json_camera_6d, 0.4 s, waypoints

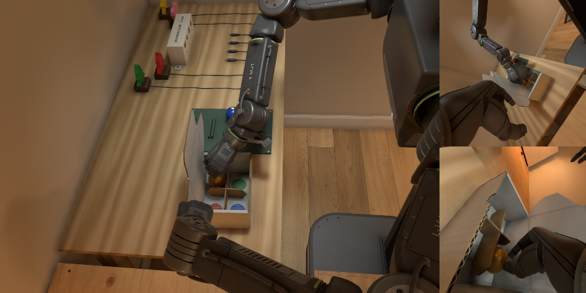R -13 72 1125, -32 43 84, -48 70 -54, 1, tips 13 29 105, 13 49 106, 5 37 56, -9 35 50, -18 34 45. L -49 169 799, -24 53 81, -24 78 -58, 24, tips 13 -14 104, 13 -65 105, 5 -36 62, -9 -34 56, -18 -32 50. Base. Camera 983, -10 -62 -78
{"right": {"position": [-0.013, 0.072, 1.125], "rotation": [0.818, 0.575, 0.022, -0.476, 0.697, -0.537], "gripper": 0.001, "thumb": [0.013, 0.029, 0.105], "index": [0.013, 0.049, 0.106], "middle": [0.005, 0.037, 0.056], "ring": [-0.009, 0.035, 0.050], "little": [-0.018, 0.034, 0.045]}, "left": {"position": [-0.049, 0.169, 0.799], "rotation": [0.940, 0.338, 0.055, -0.245, 0.775, -0.582], "gripper": 0.024, "thumb": [0.013, -0.014, 0.104], "index": [0.013, -0.065, 0.105], "middle": [0.005, -0.036, 0.062], "ring": [-0.009, -0.034, 0.056], "little": [-0.018, -0.032, 0.050]}, "base": [0.000, 0.000, 0.000]}

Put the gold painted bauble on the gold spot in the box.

{"right": {"position": [-0.013, 0.072, 1.125], "rotation": [0.818, 0.575, 0.022, -0.476, 0.697, -0.536], "gripper": 0.003, "thumb": [0.013, 0.028, 0.105], "index": [0.013, 0.050, 0.106], "middle": [0.005, 0.037, 0.056], "ring": [-0.009, 0.035, 0.049], "little": [-0.018, 0.034, 0.045]}, "left": {"position": [-0.049, 0.169, 0.800], "rotation": [0.940, 0.338, 0.055, -0.245, 0.775, -0.582], "gripper": 0.024, "thumb": [0.014, -0.014, 0.104], "index": [0.014, -0.065, 0.106], "middle": [0.005, -0.036, 0.062], "ring": [-0.009, -0.033, 0.056], "little": [-0.018, -0.032, 0.050]}, "base": [0.000, 0.000, 0.000]}
